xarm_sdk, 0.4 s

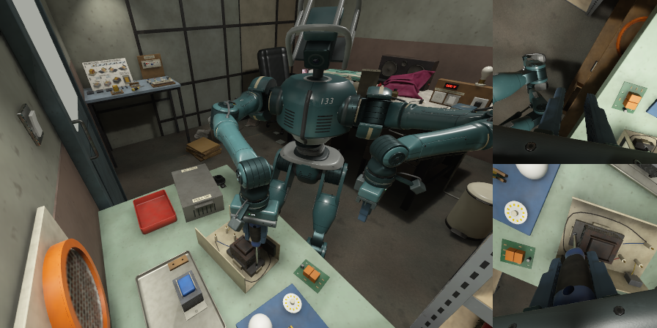R 574 4 166, 0 1 -100, 20 -98 -1, 32. L 369 253 171, -1 0 -100, 97 -26 -1, 26. Base. Camera 925 177 662, -73 -40 -56, -46 89 -3
right.set_servo_cartesian([573.6, 4.2, 165.7, -179.4, 0.0, 11.8])
right.set_gripper_position(248)
left.set_servo_cartesian([369.1, 252.5, 171.5, -179.5, 0.1, 75.0])
left.set_gripper_position(199)
base.move(0.0, 0.0, 0.0)

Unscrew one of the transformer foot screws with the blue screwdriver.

right.set_servo_cartesian([572.9, 2.0, 171.2, -179.5, 0.6, -23.9])
right.set_gripper_position(0)
left.set_servo_cartesian([369.1, 252.5, 171.6, -179.5, 0.1, 75.0])
